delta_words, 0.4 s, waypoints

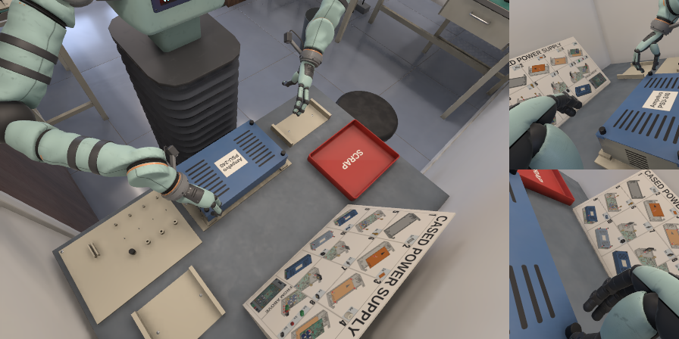R -68 643 233, 7 100 0, 95 -7 -32, 24, tips 13 21 104, 18 57 105, 3 58 105. L 146 579 554, -45 86 -24, -16 18 97, 81, tips 13 31 88, 18 -110 90, 3 -111 91. Base. Camera 731, 7 88 48, 100 -8 0

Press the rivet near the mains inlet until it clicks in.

R right 16 down 8 near 5 tipleft 4 open 1t500500500i499501500m500500500 L right 1t500500500i500500500m500500500 B500500500
